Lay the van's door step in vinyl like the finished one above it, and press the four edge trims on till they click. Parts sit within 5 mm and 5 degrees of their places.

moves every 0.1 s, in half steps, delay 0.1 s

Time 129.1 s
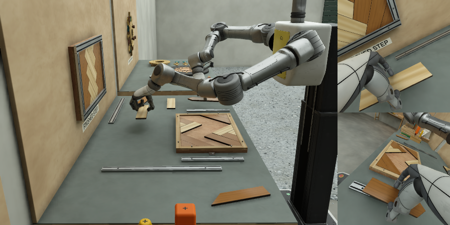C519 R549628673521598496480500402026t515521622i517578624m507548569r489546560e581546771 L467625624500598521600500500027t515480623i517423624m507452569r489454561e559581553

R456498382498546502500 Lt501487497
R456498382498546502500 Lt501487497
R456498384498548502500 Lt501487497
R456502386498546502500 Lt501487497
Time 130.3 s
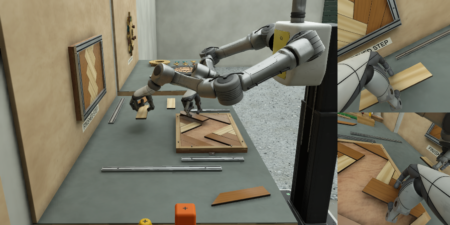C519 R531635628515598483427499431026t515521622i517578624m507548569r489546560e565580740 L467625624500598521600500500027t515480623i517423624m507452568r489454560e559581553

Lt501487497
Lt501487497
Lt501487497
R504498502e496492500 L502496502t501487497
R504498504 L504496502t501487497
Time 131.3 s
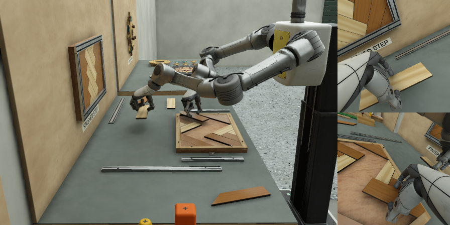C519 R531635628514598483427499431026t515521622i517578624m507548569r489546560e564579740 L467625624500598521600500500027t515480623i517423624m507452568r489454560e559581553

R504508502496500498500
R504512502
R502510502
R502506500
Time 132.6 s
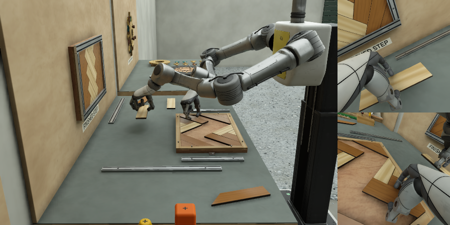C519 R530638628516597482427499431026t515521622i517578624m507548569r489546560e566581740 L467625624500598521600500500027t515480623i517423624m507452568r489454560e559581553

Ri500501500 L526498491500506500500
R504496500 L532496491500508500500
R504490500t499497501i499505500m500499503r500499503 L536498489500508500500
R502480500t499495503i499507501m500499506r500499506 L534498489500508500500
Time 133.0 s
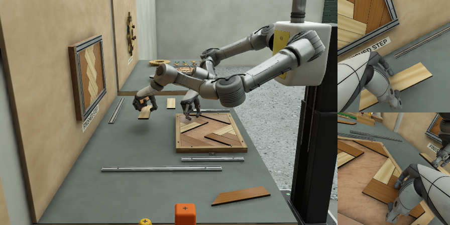C519 R531638628516597482427499431027t515520622i517579624m507548569r489546560e566581741 L472625622501598521600500495027t515480623i517423624m507452568r489454560e562582547

R500468500t499497502m500500506r500499506 L530498491500508500500
R498460506500502500500i500503501m500500507r500499506 L526498493500508500500
R485462528500508500500m500500506r500499505 L524498493500506500500
R470468549500514500500r500499504 L522498495500506500500
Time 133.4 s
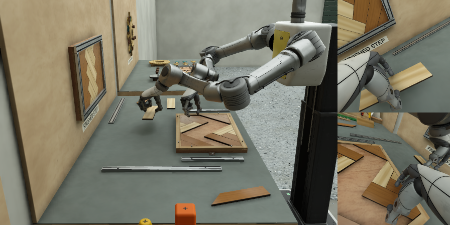C519 R530632629515597482427499432033t514516625i516585625m507547577r489545568e565577743 L478625621501598520599501490027t515480623i517423624m507452568r489454560e565583542

R456478569500520500500r500499502 L522500495500506500500
R447488582500524500500e519476543 L524500495500506498500e509496482
R441494594502526500500 L524500493502506498500e507496482
R439498598502528500500 L522498493500506500500e507496484
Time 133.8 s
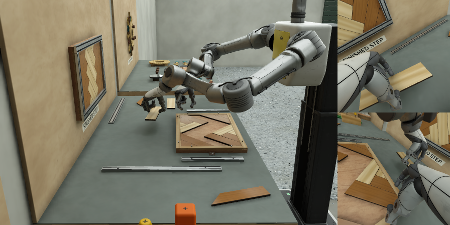C519 R519628644512597479417499444033t514516625i516585625m507547580r489543571e569572752 L483626620503598520599500486027t515480623i517423624m507452568r489454560e567583538

R435500602502530500500 L524500493500506500500
R435498602502530500500 L524498495500506500500
R434498602502530500500 L524500491500506500500
R434498602502530502500 L524500491500506500500
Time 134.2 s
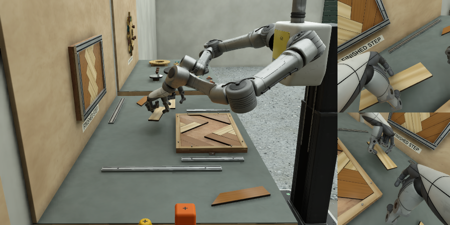C519 R505628664509597478407500462033t514516625i516585625m507547580r489543571e574569760 L487626618503598521598501482027t515480623i517423624m507452568r489454560e569583534

R435498602502530502500 L528500491500508500500
R435500600502530500500e508488512 L532500491500510500500
R435498600502530500500e502488506 L536502487500510498500
R435496600502530502500e498490502 L540502487500510498500
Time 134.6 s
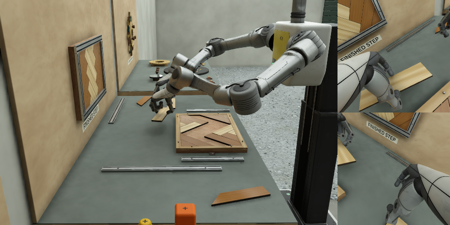C519 R490628685504597477402500483033t514516625i516585625m507547580r489543571e577566764 L493627616504598520597501476027t515480623i517423624m507452568r489454560e572584530

R435498602502530502500 L551502484500512500500
R435498600502530500500 L561502482500516500500
R435498600502532500500 L575502475502520500500
R435500598502530502500 L589500471502524500500
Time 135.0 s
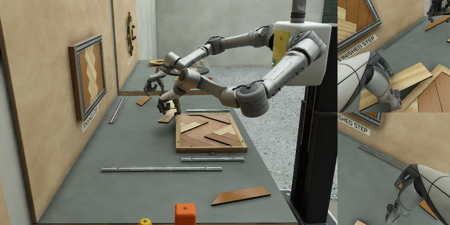C519 R476628706500597478400501504033t514516625i516585625m507547580r489543571e577565764 L504628613506598520594501467027t515480623i517423624m507452568r489454560e579583521

R439506592504528502500 L603500467500528498500
R443512586504526500500 L611500464500532498500e554468434
R458528563502520500500 L613500464500532498500e558462432
R475542537502514502500 L613500464502532498500e560460438
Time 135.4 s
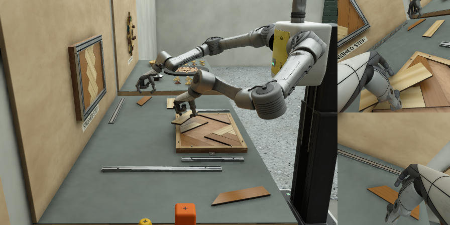C519 R462631725496598479403501523033t514516625i516585625m507547580r489543571e573567759 L525628607510598518586501448027t515480623i517423624m507452568r489454560e592579507

R492544514 L611502466502530498500e558462446
R500532502 L603508467500528498500t502488498i502513495e554464454
R502518498 L585518475500522498500e543476467
L561526482500516498500
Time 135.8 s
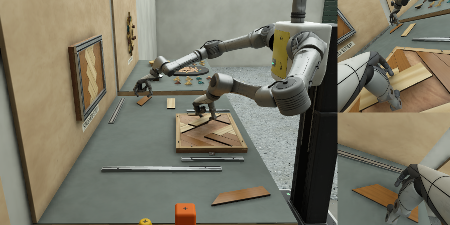C519 R460638729495598480404500527033t514516625i516585625m507547580r489543571e572571756 L547629600513598516574501432027t515480623i517424624m507452568r489454560e604572497

L534530489500510498500
L512526496
L502516500
hold
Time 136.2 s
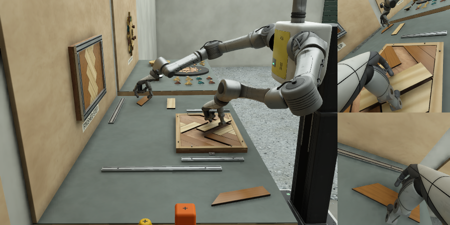C519 R460639729494598480404500528033t514516625i516585625m507547580r489543571e572571756 L553635599515598516570501428027t514481623i517424624m507452568r489454560e607574497

hold
hold
hold
R504508498 L500500500
R504518498 L498504502498498498500
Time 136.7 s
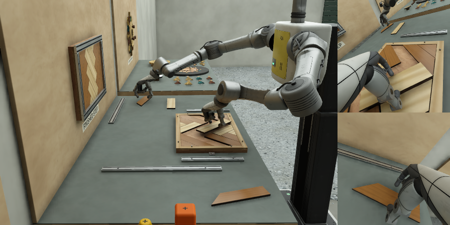C519 R460640728494598480404500527033t514516625i516585625m507547580r489543571e572572756 L553636599515598516570501428027t514481623i517424624m507452568r489454560e607574497

R504522500 L498506502
R502516500 L500506500
R502508500 L502506498
L504506500
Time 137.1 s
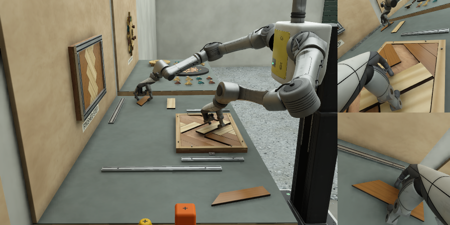C519 R460644728494598480404500527033t514516625i516585625m507547580r489543571e572574755 L552637599516598515570500429027t514481623i517424624m507452568r489454560e606575497

L504506500
L506502500
L506500500
L504498500
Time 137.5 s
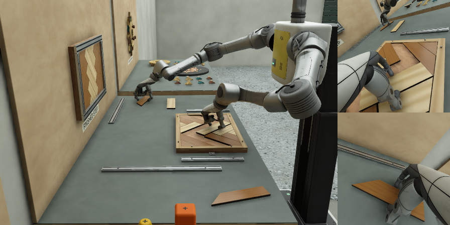C519 R460644728494598480404500527033t514516625i516585625m507547580r489543571e572574755 L553638599516598515570500429027t514481623i517424624m507452568r489454560e607576497

hold
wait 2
Rt500501498i500498498 Lt501490498i501510496
Rt501505497i500494498 Lt500497500i500503499
Rt501504498 Lt500500501i500499500
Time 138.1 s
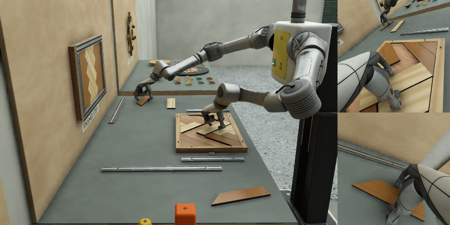C519 R460644728494598480404500527032t514517624i516584624m507547580r489543571e572574755 L553638599516598515570500429027t514481623i517424624m507452568r489454560e607576497

Ri501495500 Lt500501501
Rt500501500i500495500 Lt500502501i500498500
Rt500502500i500495500 Lt499505504i499492502m500501505r500502505
Rt500499501i500499500 Lt499504503m500501506r500503507
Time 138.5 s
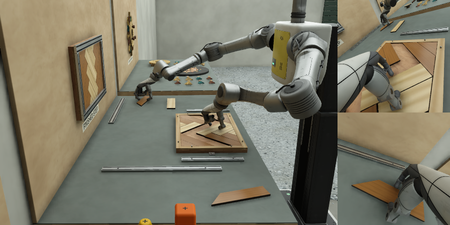C519 R460643728494598480404500527026t515520622i517578624m507547580r489543571e572574755 L553638599516598515570500429029t514482624i517422624m507452568r489454561e607576497

Rt500504500i501496499m500500499r500500499 Lm500500506
Rm500500497r500500497 Lt499504501m500500504r500500503
R502498498t501506499i501495499 L504496498t499505501
R502494498t501507498i501494498m500500497r500500497 L504484498t499505500
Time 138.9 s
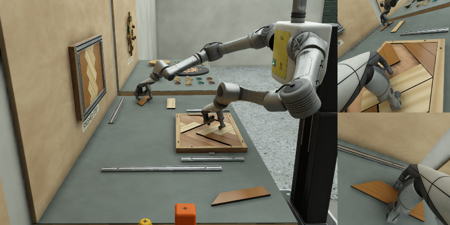C519 R460643729494598480404500528026t515520623i517577624m507547578r489543569e572574755 L553638599516598515570500429032t514483626i516416625m507452575r489456568e606575497

R502486498t501508498i501493498m500500497r500501497 L502468496t499504500
R502474500t501508498i501492498m500500497e494482502 L502456488500502500500t500499499m500500502r500501502
R504460500t501509498i501491497m500500497r500501497 L503460462500506500500t501497498m500500503r500501503
R504448498t501510498i501490497m500500497 L502468434500508502500t501496497m500500503
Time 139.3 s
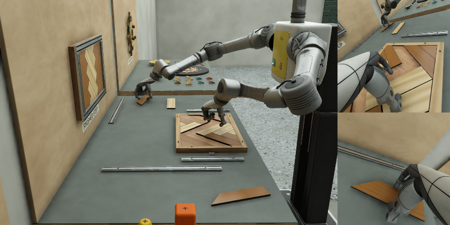C519 R460640728494598480404500528026t515520622i517577624m507547574r489544566e572571756 L553631597516598515569499428036t513486626i516416625m507453577r489456569e607567494

R511442482500496500500t501511498i501489497m500500497r500501497 L503482408502510500500m500500502
R519444461500492500500t501512498i502488496m500501497 L504490392502512500500r500500501
R534460431500488500500t501513498r500501498 L502496380500514500500m500500501
R543476409500484500500t501513497m500501498r500501498 L502498374498514500500
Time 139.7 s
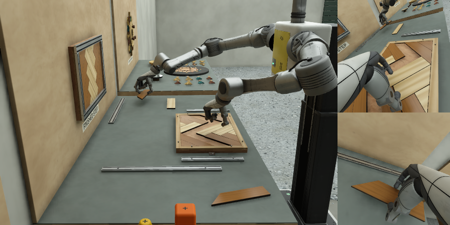C519 R463630723495598480403500524026t515520623i517577624m507548570r489545562e573566760 L554628577516598514564501423033t514483624i516416625m507453579r489457571e618547488

R550492394500482502500e500504498 L502500372498514500500
R554498386500480502500e498508494 L502498372498516498500
R556498384500478500500e494514488 L502498372500516498500
R556498382498478500500e489516482 L502498372500516498500
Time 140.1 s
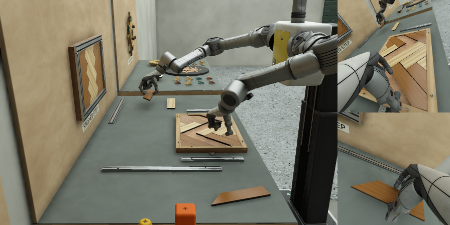C519 R473628701496598480401498511026t515520622i518577624m507549569r489546561e574568760 L554628551517598512555500417033t514483624i516416625m507453580r489457571e626536487

R554498382498478500500e485516475 L502498372500516500500
R554498384498478502500e481516471 L504500372498516498500
R556498384498478502500e479520465 L504502372498516498500
R556498384500478500500e477518461 L504500372498516498500
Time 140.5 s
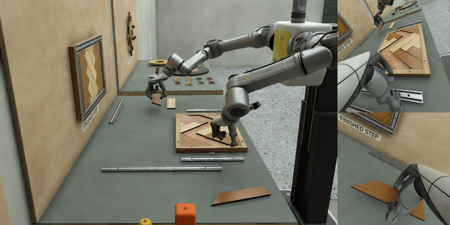C519 R485628677498598479400497496026t515520622i518577624m507549569r489546561e571572755 L555628524518598510547501412033t514483624i516416625m507453580r489457571e629535486

R554498384500478500500e474516455 L504500372498516498500
R554498386498480502500e472518449 L504502374498516498500
R556500386498480502500e474520447 L504502374498516498500
R556498386498478502500e472520441 L506502374498516498500
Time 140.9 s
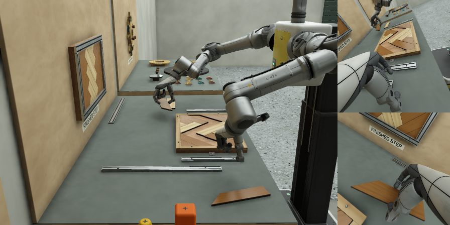C519 R496628653500598479402496481026t515520622i518577624m507549569r489546561e566576745 L555628497518598509537501407033t514483624i516415625m507453580r489457571e626540487

R556498386498478500500e472518435 L506506376498516498500
R554498386498478500500e472518429 L504516386498514498500
R554498386498480502500e473514425 L505534414498512498500
R554498386498480502500 L506548448
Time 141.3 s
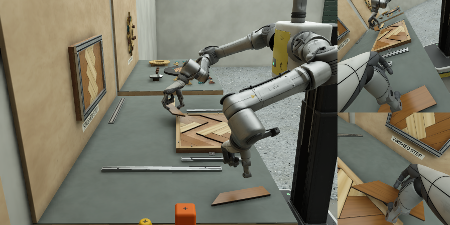C519 R508628629503598478406495466026t515520622i518577624m507549569r489546561e561579731 L556630472518598507528502404033t514483624i516416625m507453580r489457571e614552490

R554496386498478502500 L505544478496504496500
R556496386498478502500 L506536496
R556498388498480502500e483508411 L506520504
R556496386498480502500e483500405
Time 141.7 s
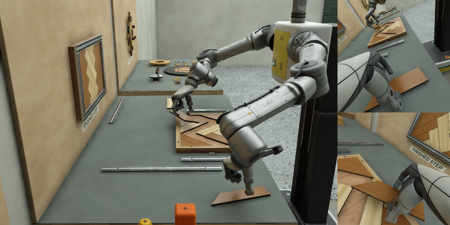C519 R519628604505597478412494453026t515520622i518577624m507549569r489546561e557582714 L556639467519598506526501403033t514483624i516415625m507453580r489457571e609559492

R556496386498480502500
R556498388498478502500
R554500390498480502500
R550504396498482500500e505502406
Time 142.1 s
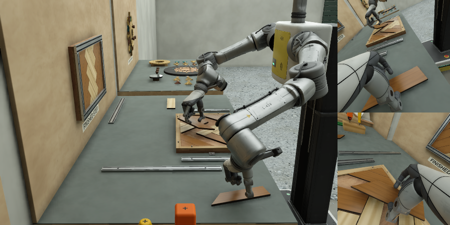C519 R531628581507597478420492440026t515520622i518577624m507549569r489546561e556582694 L556639467520598505525500403033t514483624i516415625m507453580r489457571e609559492

R543512411498484500500e509502420
R532520435498488502500e512506438
R519526465498494502500
R508524490
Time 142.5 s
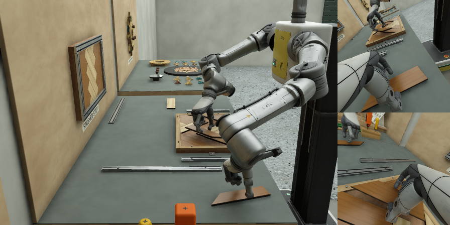C519 R539632563509597479427492432026t515520622i518577624m507549569r489546561e558584681 L556639466520598505525500403033t514483624i516415625m507453580r489457571e609559492

R502516504
hold
R502498502
hold
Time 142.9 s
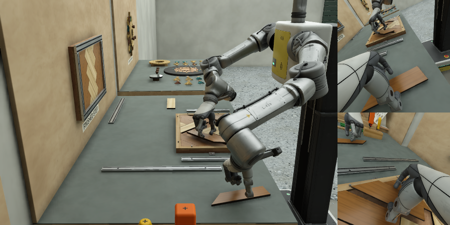C519 R539635563509597478427491432026t515520622i518577624m507549569r489546561e559585681 L556639467520598505525500403033t514483624i516415625m507453580r489457571e609559492

hold
hold
L504496506
R502496504 L504496508
hold
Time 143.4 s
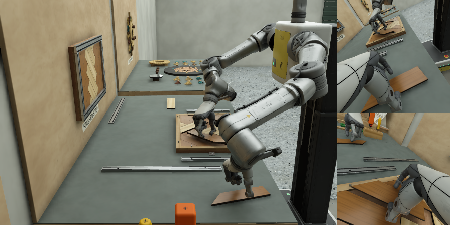C519 R539635563509597478427491432026t515520622i518577624m507549569r489546561e559585681 L556639467520598505525500403033t514483624i516415625m507453580r489457571e609558492

hold
hold
R502504504498498502500 L504500504
R504512506496500502500 L506506504
R504512506 L508512504
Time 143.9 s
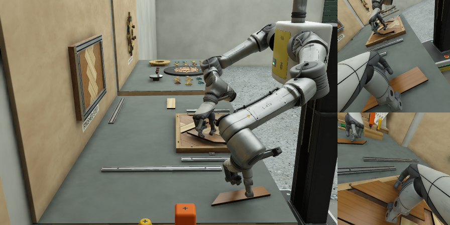C519 R539636563508597477427490432026t515520622i518577624m507549569r489546561e560587682 L557640467520598505525500403033t514483624i516415625m507453580r489457571e609559492

R504508504498500500500 L506514504
R506502502 L504512504
R512498502 L502510504
R510498500502500496500
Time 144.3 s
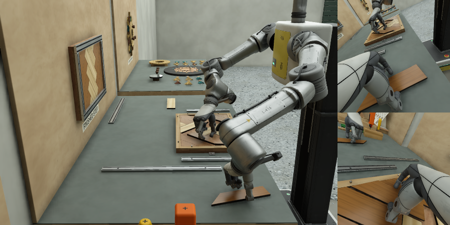C519 R540638564508597476427489432026t515520622i518577624m507549569r489546561e560589683 L557643467520598506525500403033t514483624i516415625m507453580r489457571e608561493

R506500500506500494500
R500500500508500492500 L504496502
R500500500506500492500
R500498498
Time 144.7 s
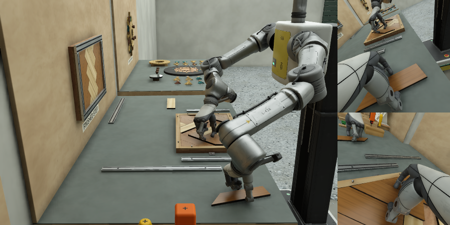C519 R541638563513597481427496432026t515520622i518577624m507549569r489546561e560586680 L557644467520598505525500403033t514483624i516415625m507453580r489457571e608561493

R502498498502500498500
hold
hold
Rt503513497i501487495m500500499
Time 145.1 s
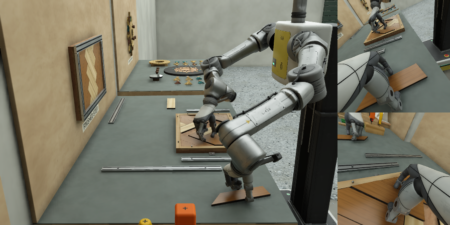C519 R541639563514597482427498432026t515520622i517577624m507549569r489546561e559585679 L557644467520598505525500403033t514483624i516415625m507453580r489457571e608561493

Rt503513497
Rt503510499i501490497 Lt500499499i500502498
Rt501503499i501497499 Lt501496498i500505498
Rt500499500i501500500m500500501
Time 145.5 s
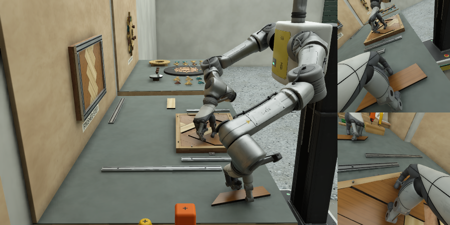C519 R541639563514597482427498432026t515520623i517577624m507549568r489546561e559585679 L557644467520598505525500403031t514482623i516418624m507453580r489457571e608561493

Ri500501500 Li501504500
Rt500499500i500502500 Lt501497500i501505500
Rt499496502i499506500m500499504r500498504 Li501505500
Rt499496503i499507501m500500506r500498507 Lt500500501i500502499
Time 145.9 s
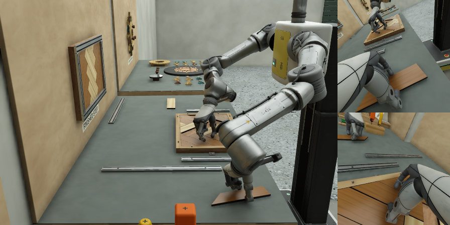C519 R541638563514597482427498432029t514519623i517580624m507548570r489546562e559585679 L557643467520598505525500403026t515480622i517422624m507453580r489457571e608561493

Rm500500506r500497507 Lt500496499i500504498m500500498r500500498
R502498502m500500506r500499506 Lt500496499m500500497r500500497
R502492502t500498500m500499505 L504496504t501493499i501506499m500500496r500500497
R502482502m500499504 L504492504i501507499m500500497r500500497
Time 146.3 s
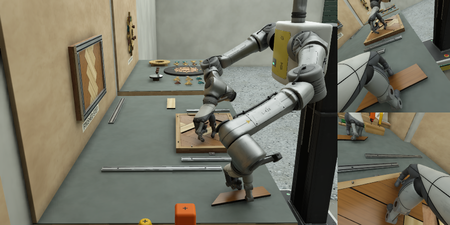C519 R541638563514597482427498432033t514516625i516585625m507548578r489543570e559585679 L557643467520598505525500403026t515480622i517422623m507453577r489457569e608561493

R502468504t500500499r500500501 L504484504t501492498i501508498m500500497r500500497
R502458512500502502500r500500501e486474506 L504474504t501491498i501509497m500500497r500500497
R497460536500506502500 L504462504t501490498i502510497m500500497r500499497
R488468562500508500500 L502450506500502500500t501489498i502511497m500500497
